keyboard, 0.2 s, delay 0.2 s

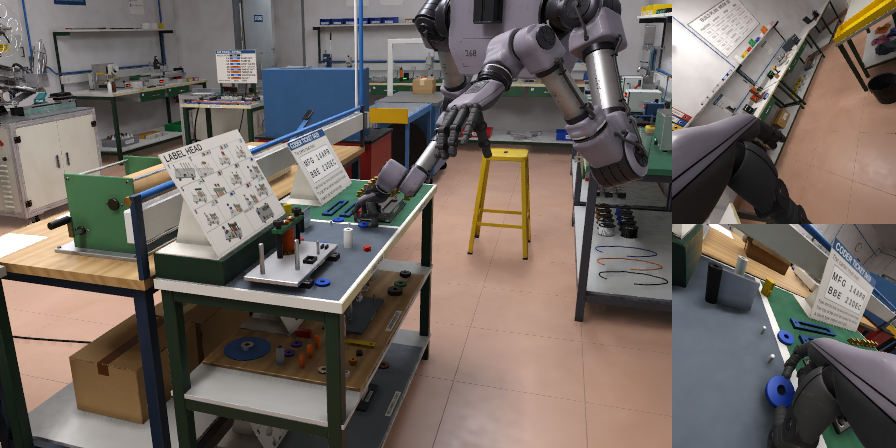R 85 618 1930, -6 100 -4, -51 0 86, 20, tips 15 22 108, 23 71 109, 5 44 66, -11 40 59, -27 38 54. L 241 228 1165, -1 98 -21, 84 12 52, 96, tips 15 12 123, 26 -105 124, 5 -106 125, -16 -106 122, -40 -102 103. Base. Camera 1424, -1 30 95, 100 2 0

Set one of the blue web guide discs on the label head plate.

R> a13 r25 s34 q2 x14 index 0 1 0 middle 0 1 1
